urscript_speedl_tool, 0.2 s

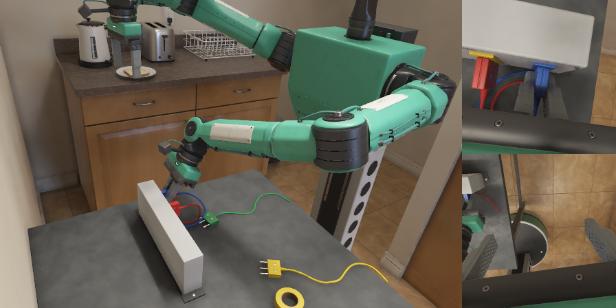R -263 283 930, 0 100 0, -62 0 78, 110. L -132 582 748, -43 87 -26, -51 0 86, 11. Camera 638, 4 50 87, 100 -8 0

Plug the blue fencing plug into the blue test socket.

speedl(in_tool([-0.003, -0.002, -0.001, 0.00, 0.00, 0.00]), a=5) # right
rq_move(0) # right
speedl(in_tool([-0.012, -0.001, -0.008, 0.00, -0.04, 0.02]), a=5) # left
rq_move(255) # left
